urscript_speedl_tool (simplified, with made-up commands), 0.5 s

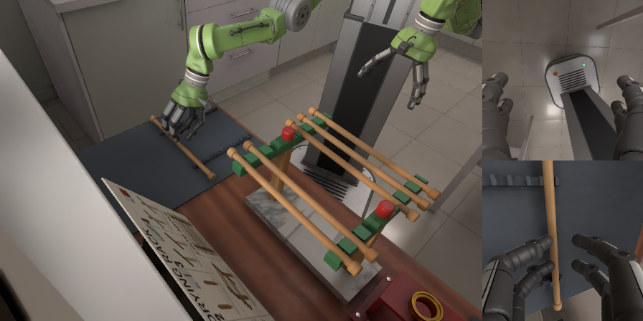R -136 588 660, -30 92 -27, -69 -40 -60, 22, tips 18 -19 147, 18 19 146, -18 19 147, -18 -19 146. L 402 439 704, -14 99 1, -67 -10 73, 126, tips 18 74 147, 18 -74 147, -18 -74 147, -18 74 147. Base. Camera 652, 4 72 69, 100 -5 0

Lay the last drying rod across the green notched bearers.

right: speedl(in_tool([0.001, -0.024, 0.060, -0.01, -0.01, 0.00]), a=5)
right: rq_move(211)
right: set_thumb([0.000, 0.000, 0.000])
right: set_index([0.000, 0.000, 0.000])
right: set_middle([0.000, 0.000, 0.000])
right: set_ring([0.000, 0.000, 0.000])
left: speedl(in_tool([0.000, 0.000, 0.000, 0.00, 0.00, 0.00]), a=5)
left: rq_move(0)
left: set_thumb([0.000, 0.000, 0.000])
left: set_index([0.000, 0.000, 0.000])
left: set_middle([0.000, 0.000, 0.000])
left: set_ring([0.000, 0.000, 0.000])
set_base([0.000, 0.000, 0.000])
